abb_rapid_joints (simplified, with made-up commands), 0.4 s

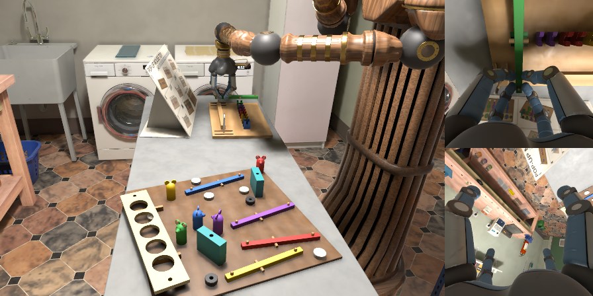R joints -50 115 59 88 -90 -96 -133, 774 -207 614, 57 3 -82, -1 100 3, 195, tips 0 -110 179, 109 0 179, 0 109 179, -109 0 179. L joints -27 85 -89 64 84 -88 36, 499 -414 81, 0 0 -100, -58 82 0, 21, tips 0 21 177, 20 -1 176, 1 -20 176, -20 1 176. Torso joints 306. Base. Camera 897 1077 611, -23 -85 -46, -97 25 3
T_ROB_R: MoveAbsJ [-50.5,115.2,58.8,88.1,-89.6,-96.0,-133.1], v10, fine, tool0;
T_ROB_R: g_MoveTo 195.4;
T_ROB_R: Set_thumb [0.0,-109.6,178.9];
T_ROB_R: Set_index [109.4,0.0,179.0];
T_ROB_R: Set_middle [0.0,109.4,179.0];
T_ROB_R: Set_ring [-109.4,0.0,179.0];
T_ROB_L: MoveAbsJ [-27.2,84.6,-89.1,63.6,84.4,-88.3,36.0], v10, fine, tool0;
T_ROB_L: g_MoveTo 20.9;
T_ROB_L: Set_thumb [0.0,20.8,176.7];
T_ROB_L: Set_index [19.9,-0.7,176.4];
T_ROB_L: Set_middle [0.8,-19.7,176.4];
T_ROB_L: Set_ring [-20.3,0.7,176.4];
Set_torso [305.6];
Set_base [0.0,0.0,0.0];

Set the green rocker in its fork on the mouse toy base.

T_ROB_L: MoveAbsJ [-27.2,84.2,-89.2,63.6,84.2,-88.0,35.7], v10, fine, tool0;
T_ROB_L: g_MoveTo 5.7;
T_ROB_L: Set_thumb [1.0,13.0,172.3];
T_ROB_L: Set_index [12.0,7.5,172.3];
T_ROB_L: Set_middle [-6.7,-13.2,173.0];
T_ROB_L: Set_ring [-10.4,-6.1,170.9];
Set_base [0.0,-0.2,0.0];
